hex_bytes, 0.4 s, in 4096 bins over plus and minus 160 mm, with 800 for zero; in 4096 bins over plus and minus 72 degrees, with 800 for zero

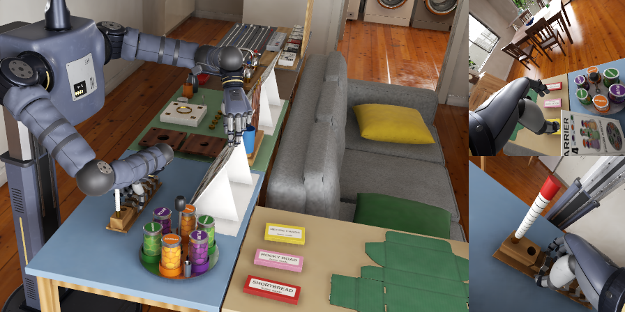R -273 997 1476, 0 100 -1, -97 0 24, 36, tips 15 11 124, 16 81 125, 6 43 71, -10 40 63, -21 39 57. L 33 691 1397, 0 100 0, -24 0 97, 66, tips 15 -6 124, 24 -87 125, 6 -88 125, -10 -40 66, -21 -39 60. Base. Camera 1034, 3 48 88, 100 -7 0

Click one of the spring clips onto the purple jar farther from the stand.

80874D569800800859C8180281D7FE7FD7EA7FE7FD8017DC8017FF7DE7FA8047DF7E09255F48008008004EB800800800800800800800800800800800800800800800800800800
